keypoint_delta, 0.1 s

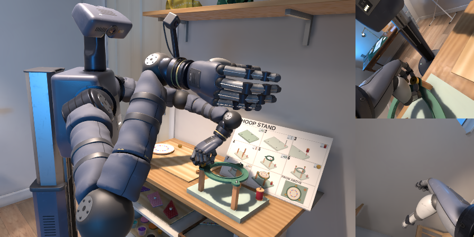R 152 46 480, 100 0 -3, -3 7 -100, 96, tips 15 -12 123, 21 106 124, 4 106 125, -13 107 122, -28 104 102. L 120 469 996, 0 100 0, 95 0 30, 9, tips 18 -30 106, 18 -63 108, 6 -44 63, -10 -42 56, -22 -42 51. Base. Camera 600, 1 26 96, 100 -4 0

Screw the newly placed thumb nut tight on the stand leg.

R500500501500499499500499499 L499500500494500497510501506t501492497i502510496m500500500r500500500l501501500 B500500500
